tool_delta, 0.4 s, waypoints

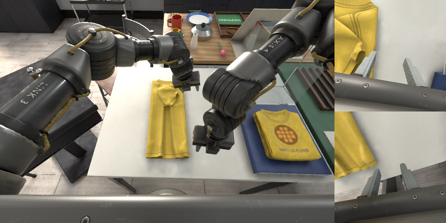R 134 519 191, 0 100 0, 99 0 -15, 44. L 109 552 501, 30 92 27, 95 -28 -11, 60. Base. Head 0 56. Camera 618, 0 83 56, 100 0 0

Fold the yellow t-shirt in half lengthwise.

R500500500 L497504473502500500500 B500500500 E499500
